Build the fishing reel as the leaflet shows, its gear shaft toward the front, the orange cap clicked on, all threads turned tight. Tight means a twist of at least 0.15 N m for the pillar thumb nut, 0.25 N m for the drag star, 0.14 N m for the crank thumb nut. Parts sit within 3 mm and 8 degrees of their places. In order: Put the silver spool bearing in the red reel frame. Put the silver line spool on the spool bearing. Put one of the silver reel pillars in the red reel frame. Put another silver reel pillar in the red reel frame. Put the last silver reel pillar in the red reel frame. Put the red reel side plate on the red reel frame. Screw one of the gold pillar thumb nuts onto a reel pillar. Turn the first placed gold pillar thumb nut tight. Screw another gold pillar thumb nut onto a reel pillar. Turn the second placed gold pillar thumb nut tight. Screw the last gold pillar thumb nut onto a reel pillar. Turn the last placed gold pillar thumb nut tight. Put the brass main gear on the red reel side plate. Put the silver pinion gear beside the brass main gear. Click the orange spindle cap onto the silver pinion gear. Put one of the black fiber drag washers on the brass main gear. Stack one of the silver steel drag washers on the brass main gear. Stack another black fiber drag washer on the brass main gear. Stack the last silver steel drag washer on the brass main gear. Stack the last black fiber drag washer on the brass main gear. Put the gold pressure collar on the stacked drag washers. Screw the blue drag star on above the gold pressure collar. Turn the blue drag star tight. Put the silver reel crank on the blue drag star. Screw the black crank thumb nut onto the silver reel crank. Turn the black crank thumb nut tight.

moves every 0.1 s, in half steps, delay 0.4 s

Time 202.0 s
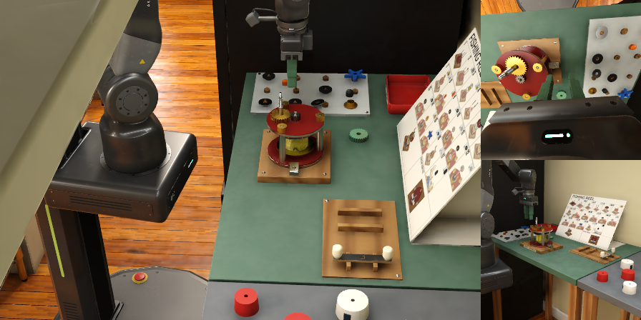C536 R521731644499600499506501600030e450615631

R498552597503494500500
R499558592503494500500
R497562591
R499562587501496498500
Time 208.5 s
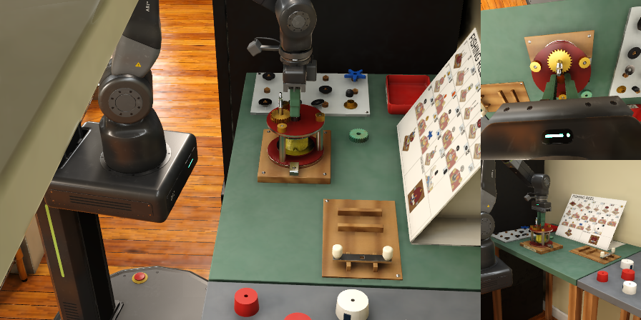C536 R521736614500600500510500599015e454615624

R499504502
R499496502
R499494502
hold
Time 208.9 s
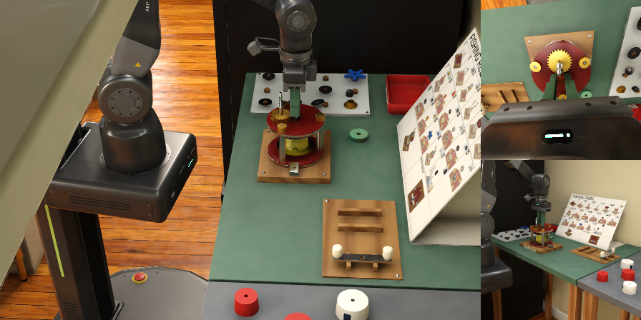C536 R521736614500600500510500599015e454615624

hold
R499494502500500500510
R499494502500500500507
hold
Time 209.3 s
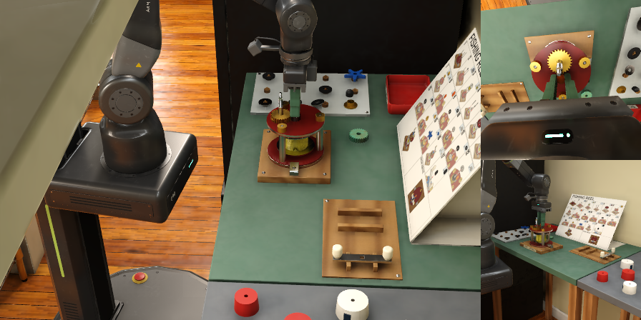C536 R521736614499600500510500599015e453616624

hold
hold
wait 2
R498500499
hold
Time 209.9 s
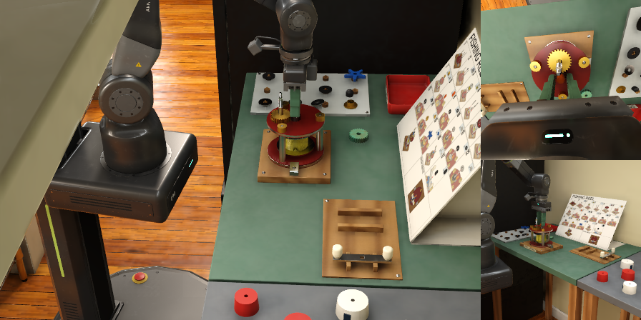C536 R521735614499600500510500599022e453615624

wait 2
R501476508500498500526
R501456523
R504460556501492498500
R506480587500484500500
R507500604500478500500
R505516606500478500500
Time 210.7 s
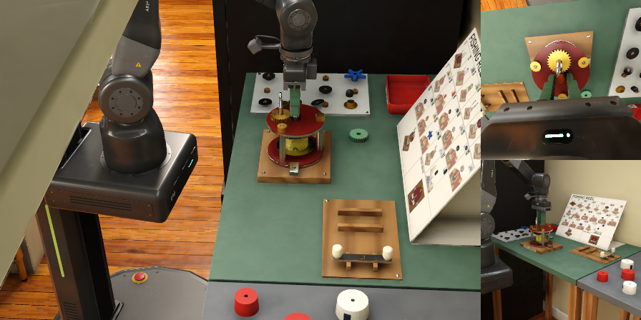C536 R521732615499600500509500600022e450615624

R507534602501480498500
R508550594503480500500
R504566586502482501500
R504574581500482500500
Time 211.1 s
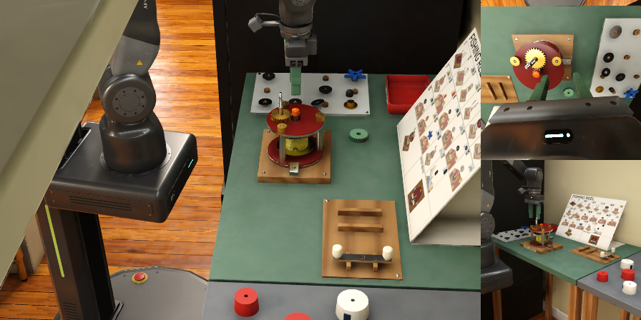C536 R522729634500600499497501600048e450615628

R505578576501484498500
R505578571503484500500
R503570554503486500500
R502554537501488498500
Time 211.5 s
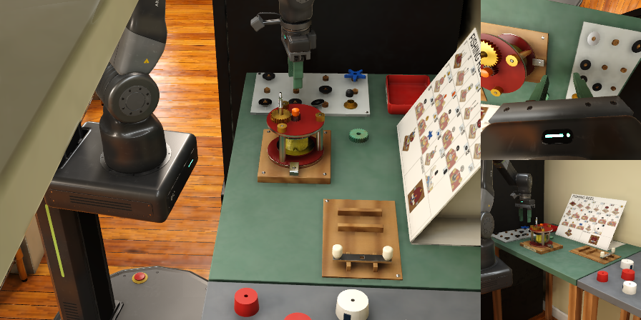C536 R524740653499600499484501599048e460619639

R500530518
hold
hold
hold
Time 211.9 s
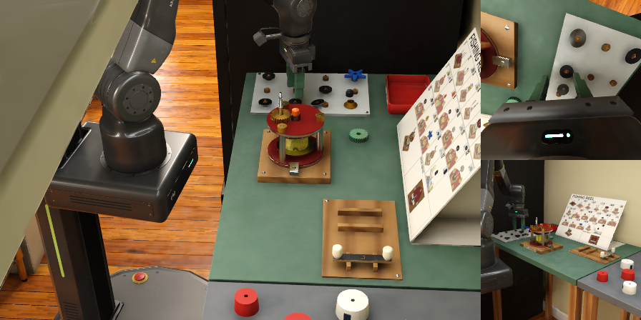C536 R525756667500600500473500596048e470625650

hold
hold
hold
R498498496
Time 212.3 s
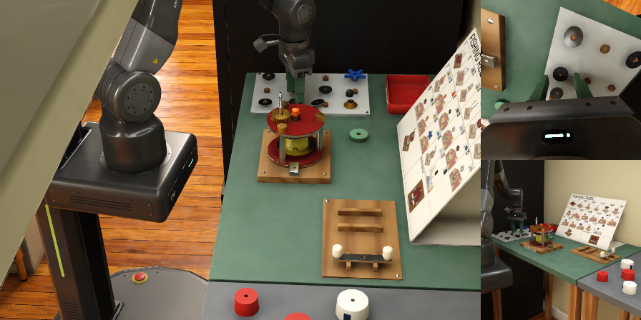C536 R525758669500600500471500596048e471626651

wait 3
R498510499
R498520499
R498522499
R498516499
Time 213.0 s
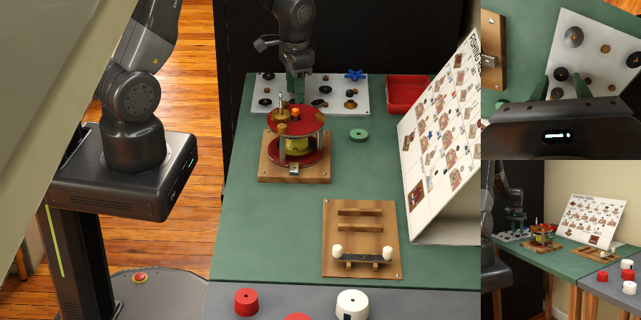C536 R525758668500600500471500596048e471626651

R497508497
R497502497
hold
hold
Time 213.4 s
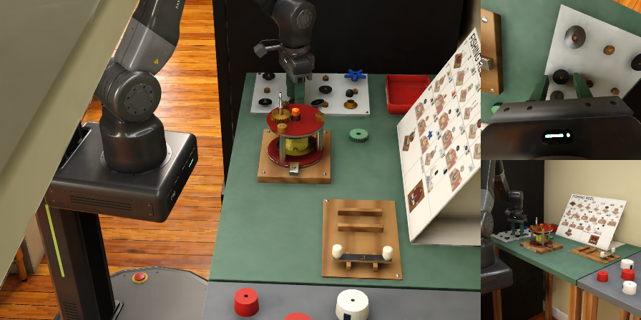C536 R525762668500600500471500596048e474628653

R500498500500500500460
R498498499500500500460
R498500499500500500460
R498500499500500500462
hold
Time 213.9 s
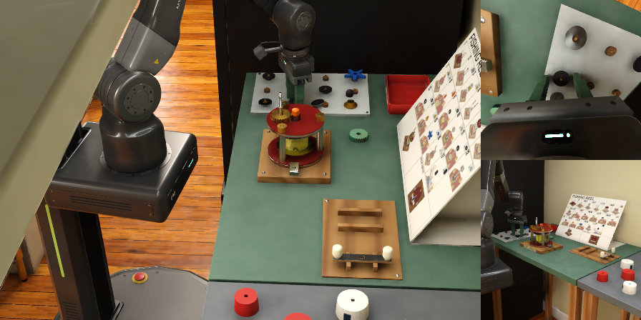C536 R524763668500600500471500596048e474628653

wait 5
R498476496
R498450490
R494428476501504498500
R490416462500510500500
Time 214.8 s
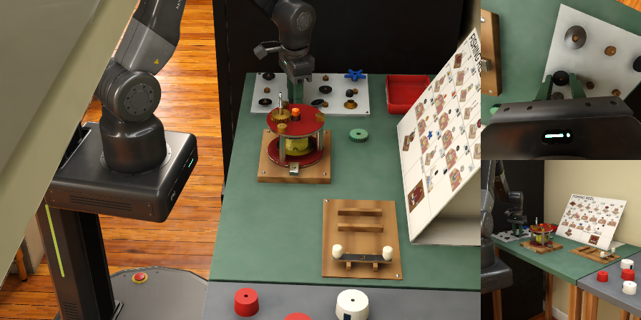C536 R524763668500600500471500596032e474628653

R487414448500514500500
R486418440500516500500
R483422434499516502500
R483424432499516502500
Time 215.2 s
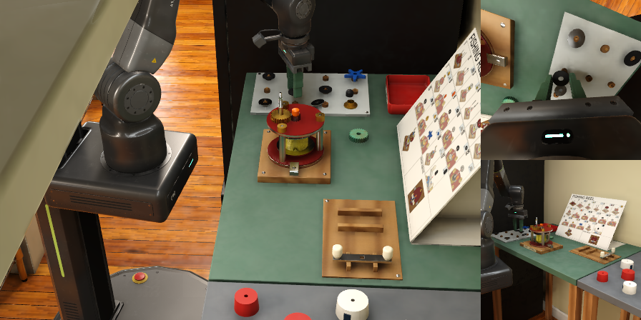C536 R524749664500600500474500597032e465621645

R482430426499516502500
R482438420500516500500
R482448415500518500500
R480460408497520500500
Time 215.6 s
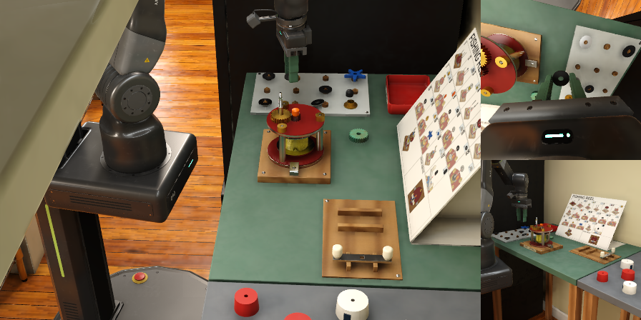C536 R521732651500600500486500599032e451615633

R478476404497518500500
R480490405499514502500
R482502420499512502500
R488510441497512500500
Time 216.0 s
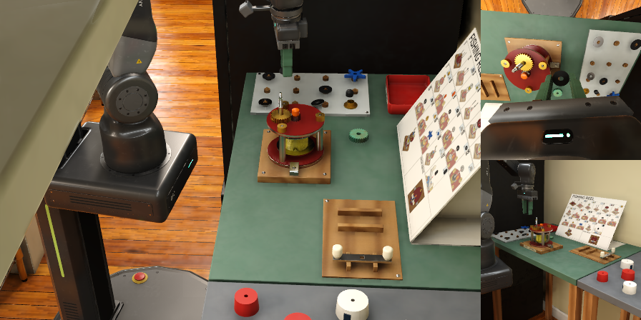C536 R517721633500600501499499600032e439613624

R494508471
R498504490500502500500
hold
hold
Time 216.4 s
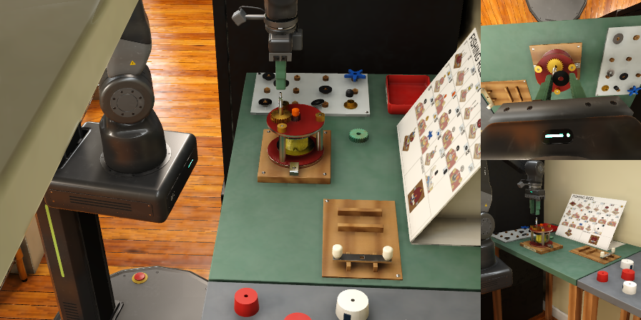C536 R513720616500600500509500600032e435613622

hold
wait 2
R502500501
hold
hold
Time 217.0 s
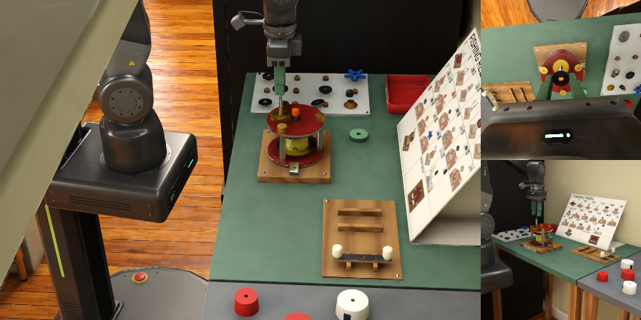C536 R513721615500600500510500600032e436613622

hold
R497508500
R497516500
R498520499
R500520500
R500520500
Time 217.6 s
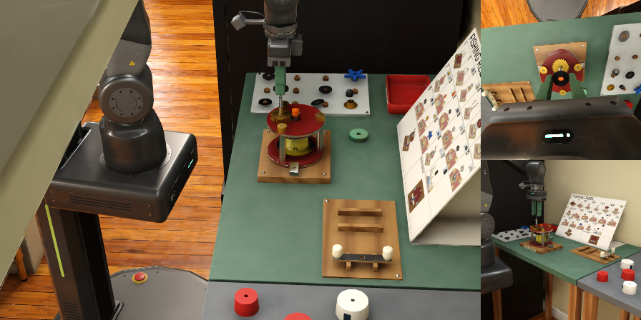C536 R513721615500600500510500600032e436613622

R498522499
R498534499
R500546500
R500544500
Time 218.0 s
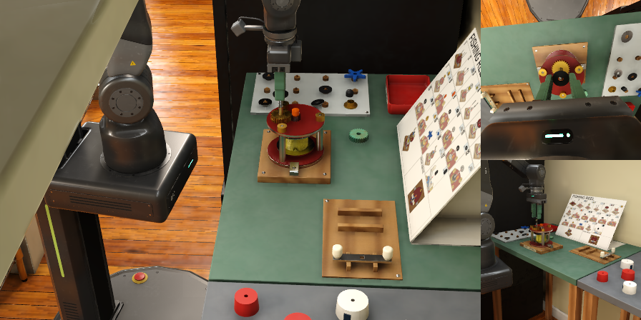C536 R513725615500600500510500600032e439613622

R499532502
R497516500
hold
hold
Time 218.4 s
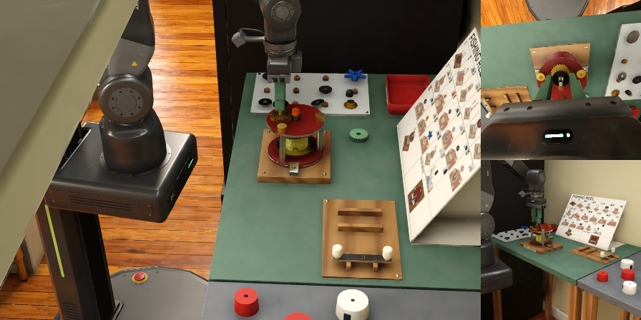C536 R513733615499600500510500600032e445614623

hold
hold
R500500500500500500510
R500500500500500500508
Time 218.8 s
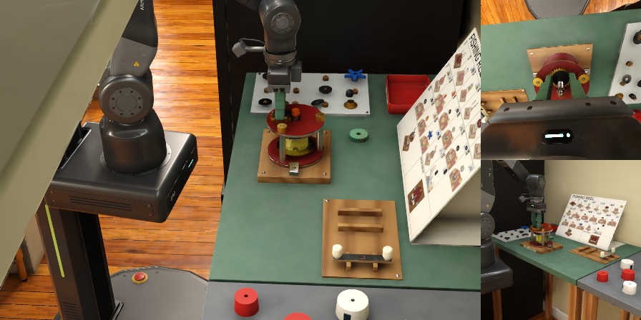C536 R513737615500600500510500600032e447614623

hold
hold
hold
hold
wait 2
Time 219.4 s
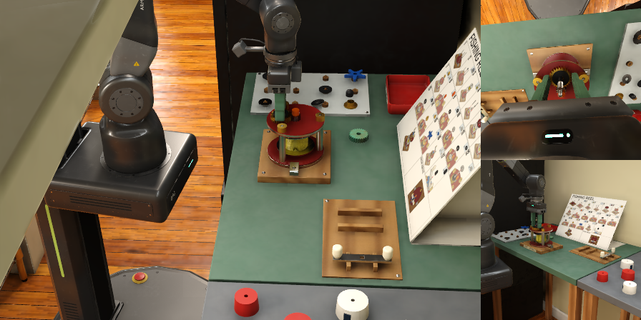C536 R513737615500600500510500600040e447614623

R487484512500496500507
R472470529500492500500
R454468553498486499500
R444478573500482500500
R455502588500480500500
R475526595502480501500
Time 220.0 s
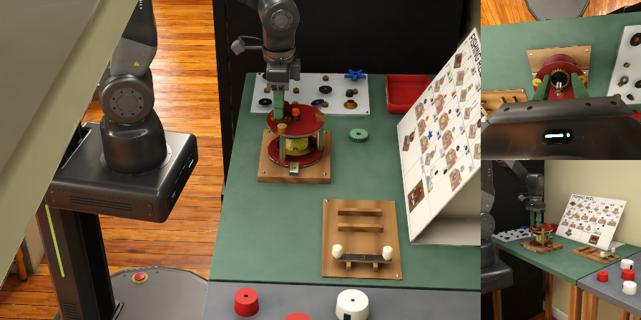C536 R511734618500600500507500600040e442613623

R495544597502482501500
R505554595502484501500
R510560591503484500500
R514562590503484500500
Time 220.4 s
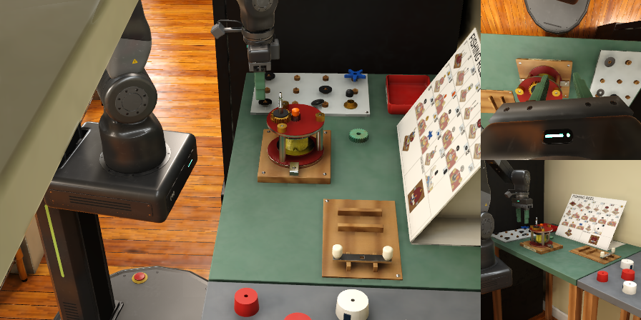C536 R501733635500600499493501600047e434613624

R517562587503484500500
R517562584501486498500
R513556567501488498500
R509546548502490501500
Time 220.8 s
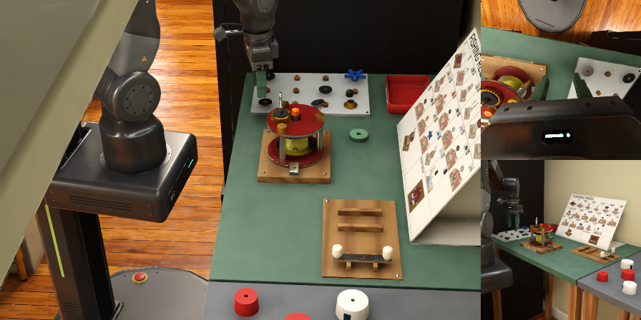C536 R503745655500600499482501598047e448615635

R506528524502494501500
hold
hold
R500498497501500498500
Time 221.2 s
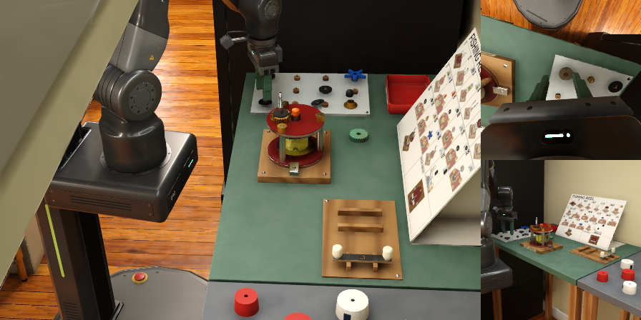C536 R505757669500600499472501596047e459621649

hold
hold
hold
hold
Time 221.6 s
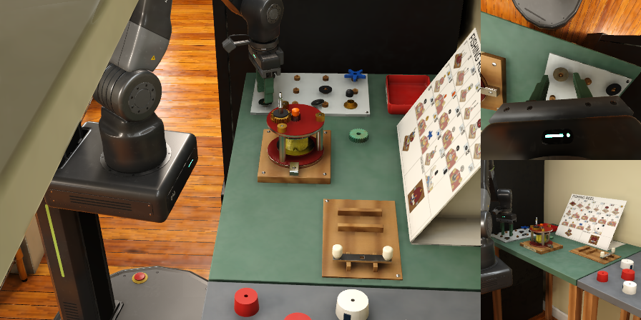C536 R506758670500600500472500596047e460622651

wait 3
R497508497
R497518497
R498522499
R498518499
R498510499
hold
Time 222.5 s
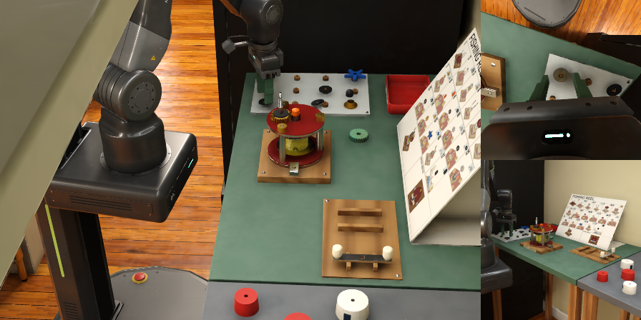C536 R506760670500600500472500596047e462622652

hold
R498498499500500500460
R498498499500500500460
R500498497500500500460
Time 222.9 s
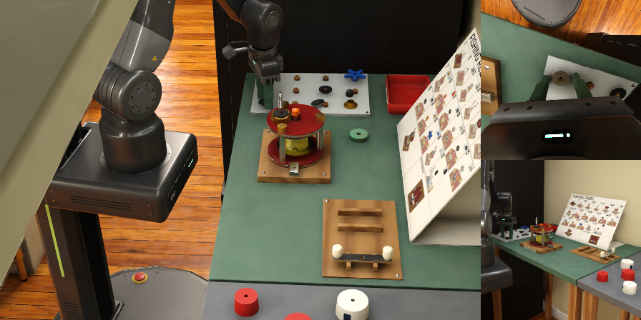C536 R506763671500600500472500596047e463624653

hold
R498500499500500500463
R498500499
hold
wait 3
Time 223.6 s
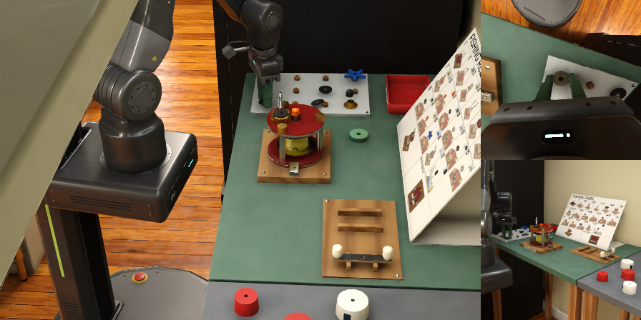C536 R506763670500600500472500596032e463624653

hold
R500476494
R501450490
R501426477501504498500
R505416461500510500500
R505414446500514500500
R507418437500516500500
R507422432499516502500
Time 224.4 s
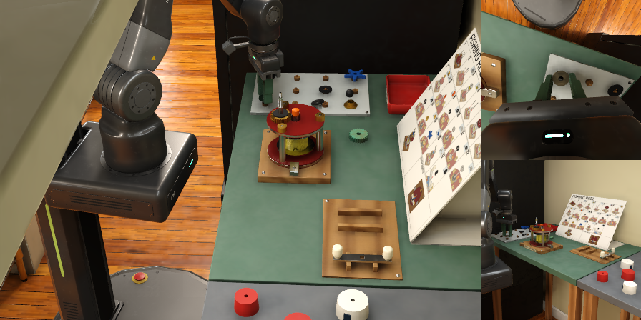C536 R506756669500600500472500596032e457619646

R508424427499516502500
R509430423499516502500
R510438416498516499500
R511450409498518499500
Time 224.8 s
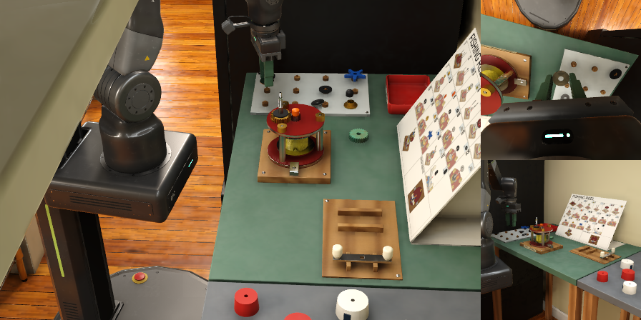C536 R507738658500600501482499598032e444614632

R512462404497518500500
R512478401499518502500
R512490401499516502500
R512502417497514500500
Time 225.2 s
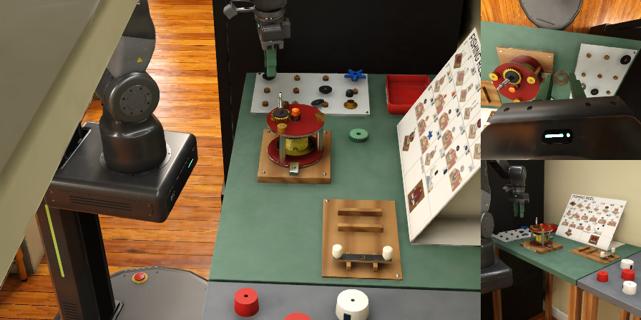C536 R510724641500600501494499600032e434613623

R507510440497510500500
R504510469498506499500
hold
hold
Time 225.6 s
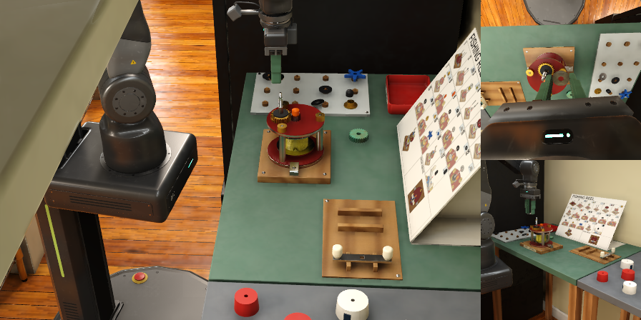C536 R512719621500600501506499600032e434613622

hold
hold
hold
R500500500
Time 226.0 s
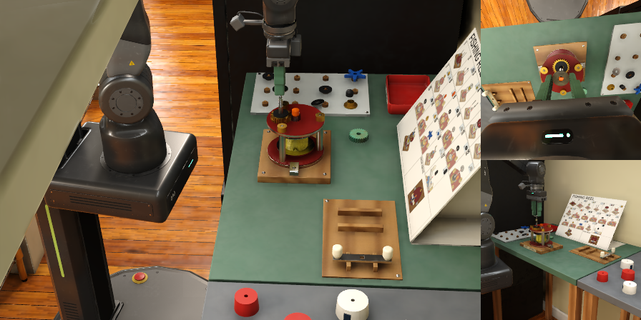C536 R513721615500600500510500599032e435613622

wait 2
R500508500
R500516500
R500520500
R500518500
R498518499
R498522499
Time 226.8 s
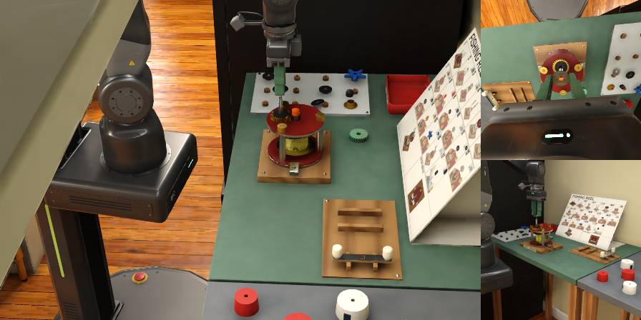C536 R513722615500600500510500599032e437613622

R500534500
R499542502
R499540502
R498530499
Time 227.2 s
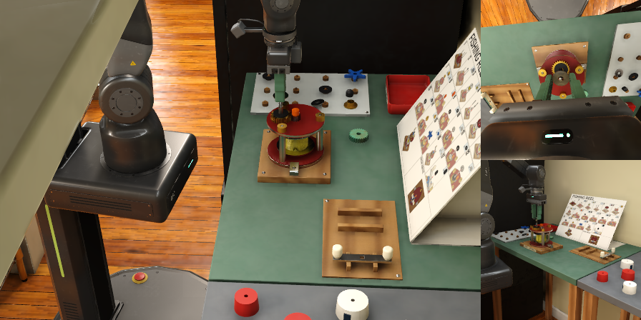C536 R513726615500600500510500599032e439613622

R498516499
hold
hold
R500500500499500502510
